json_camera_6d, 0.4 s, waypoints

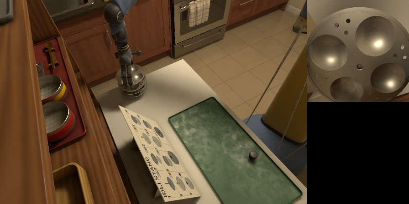R -133 -162 1121, 10 60 79, -2 80 -60, 152, tips 0 -91 173, 15 95 174, -15 94 174. Camera 912, -11 -61 -79
{"arm": {"position": [-0.133, -0.162, 1.121], "rotation": [0.995, -0.043, -0.093, -0.022, 0.797, -0.603], "gripper": 0.152, "thumb": [0.000, -0.091, 0.173], "index": [0.015, 0.095, 0.174], "middle": [-0.015, 0.094, 0.174]}}

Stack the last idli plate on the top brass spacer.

{"arm": {"position": [-0.133, -0.159, 1.126], "rotation": [0.995, -0.042, -0.091, -0.022, 0.796, -0.604], "gripper": 0.148, "thumb": [0.000, -0.082, 0.176], "index": [0.015, 0.087, 0.177], "middle": [-0.015, 0.086, 0.177]}}
